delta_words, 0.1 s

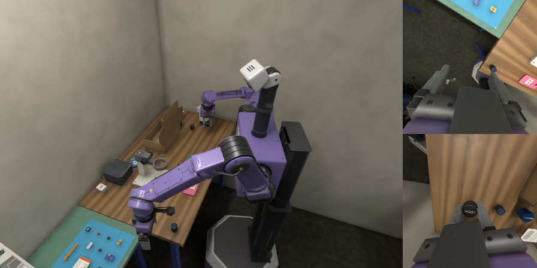R 56 955 1277, 0 100 0, -100 0 -1, 34. L -179 856 454, 0 100 0, 6 0 100, 94. Base. Camera 1084, 1 63 77, 100 -2 0

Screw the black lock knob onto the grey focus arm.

R left 49 up 32 near 44 ccw 4 close 10 L right 0 B500500500
